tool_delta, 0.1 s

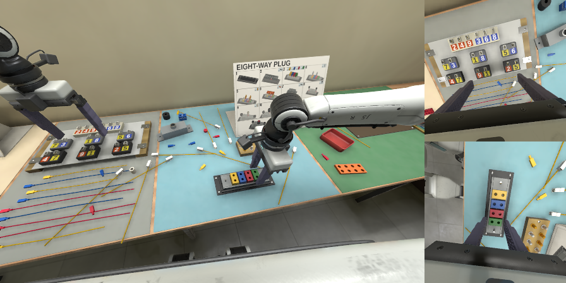R 153 440 230, 0 100 0, -16 0 99, 50. L -432 338 322, 0 100 0, 100 0 10, 128. Base. Head -6 50. Camera 485, 0 76 65, 100 0 0

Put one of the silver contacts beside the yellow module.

R500503479500500511500 L500500500 E500500
